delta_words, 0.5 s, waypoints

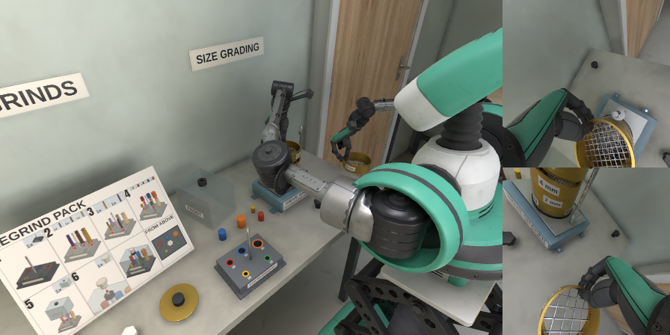R 342 607 929, 24 96 -17, -79 29 54, 0, tips 15 40 124, 23 53 125, 6 55 125, -10 43 56, -22 42 51. L 91 512 915, 6 95 -31, 21 -32 -93, 0, tips 15 -38 124, 23 -52 125, 6 -53 125, -10 -43 56, -22 -42 51. Base. Camera 712, -3 56 83, 100 5 0

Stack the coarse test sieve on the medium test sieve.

R up 1 tipaway 0t503516494i498492497m499493497r500500500l500500500 L left 3 down 16 near 1 tipnear 1 tipleft 1t503484494i499508497m500506497r500501500l500500500
